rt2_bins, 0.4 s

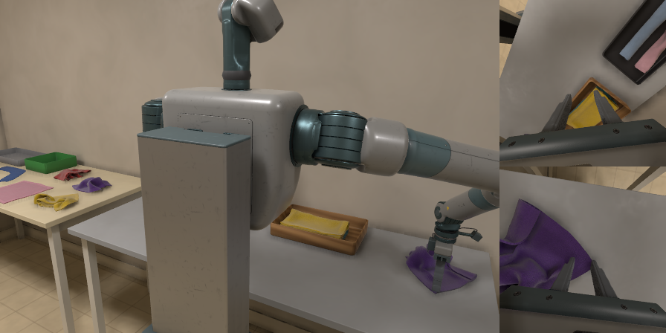R 554 -486 818, -1 0 -100, -100 3 1, 40. L 619 167 1034, 0 -17 -99, 71 69 -12, 55. Base. Camera -666 -417 1532, 85 45 -28, 47 -88 1

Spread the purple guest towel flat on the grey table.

0 129 129 127 128 128 128 176 128 128 128 128 128 128 146 128 128 128
